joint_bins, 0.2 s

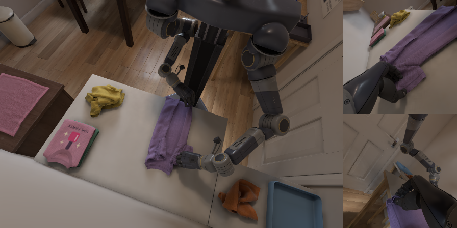R joints 17 -53 -16 125 58 -69 -100, 186 30 812, 17 47 -87, 30 81 50, 0, tips 15 39 125, 22 53 126, 4 53 126, -13 47 121, -28 49 109. L joints 44 58 -84 75 89 -67 -62, 496 117 796, 1 0 -100, -9 100 -1, 28, tips 15 -26 124, 21 -69 125, 4 -70 125, -12 -69 122, -28 -71 110. Torso joints 547. Base. Camera 657 34 1615, -41 -9 -91, -37 92 7

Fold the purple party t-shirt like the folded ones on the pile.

128 128 128 128 128 128 128 0 128 128 128 128 128 128 128 128 128 128 128 128 128 128 128 128 128 128 128 128 128 128 60 128 123 127 128 131 127 128 128 128 128 132 128 128 132 128 128 128 128 128
